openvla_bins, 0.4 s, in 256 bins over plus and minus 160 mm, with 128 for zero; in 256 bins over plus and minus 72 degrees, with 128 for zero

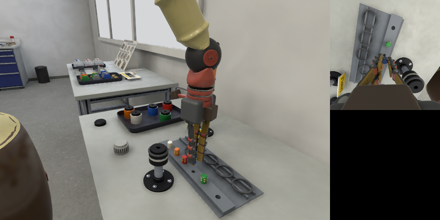R 84 130 540, -1 92 39, -67 28 -69, 16. Camera 405, 1 -92 -39

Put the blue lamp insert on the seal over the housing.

112 92 109 129 120 124 0
